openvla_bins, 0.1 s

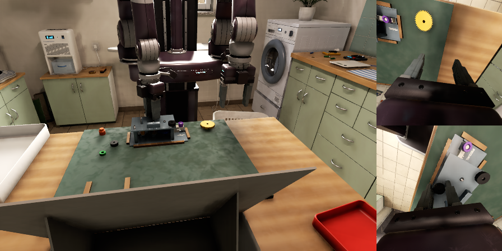R -128 -41 799, -1 87 49, 71 35 -61, 32. L 152 -77 740, -2 87 49, 99 -6 15, 70. Base. Camera 444, 1 -87 -49

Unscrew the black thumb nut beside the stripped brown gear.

128 128 128 128 166 149 86 128 128 128 128 128 128 190 128 128 128
